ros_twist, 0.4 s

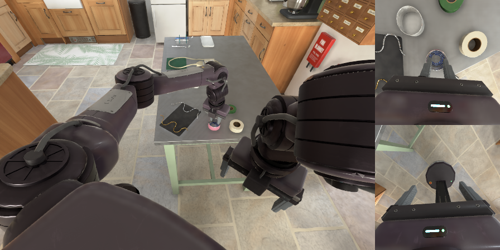R 307 28 294, 0 0 -100, 0 -100 0, 110. L 641 283 52, 20 2 -98, 9 -100 0, 28. Camera 118 50 658, 52 40 -76, 61 -79 0

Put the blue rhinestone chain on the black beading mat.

right_twist: {linear: {x: 0.000, y: 0.000, z: 0.000}, angular: {x: 0.00, y: 0.00, z: 0.00}}
right_gripper: {position: 0.110}
left_twist: {linear: {x: 0.000, y: 0.003, z: -0.004}, angular: {x: -0.01, y: 0.00, z: 0.00}}
left_gripper: {position: 0.014}
